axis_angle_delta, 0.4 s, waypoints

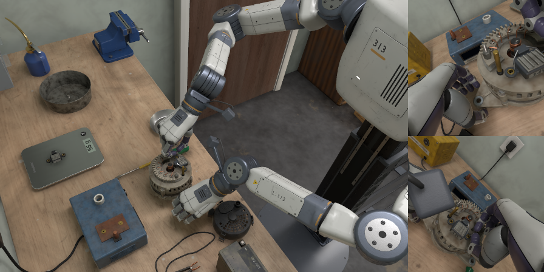R 560 -227 143, 10 2 -99, 98 19 10, 0, tips 18 36 106, 19 55 108, 6 44 66, -10 42 59, -22 41 54. L 579 -115 52, 0 -28 -96, -100 1 0, 44, tips 15 -17 124, 21 -76 125, 4 -76 125, -12 -76 122, -28 -79 109. Base. Camera 833 280 914, -38 -52 -77, -85 53 6

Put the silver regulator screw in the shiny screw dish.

right position: -0.7 -3.9 1.0; thumb: 0.1 0.3 -0.2; index: 0.0 -0.2 -0.2; middle: 0.0 0.0 0.0; ring: 0.0 0.0 0.0; little: 0.1 0.0 -0.1
left gripper: 4.4; thumb: 0.0 0.0 0.0; middle: 0.0 -0.1 0.0; ring: 0.0 0.0 0.0; little: 0.0 0.0 0.0
base: 0.0 0.0 0.0
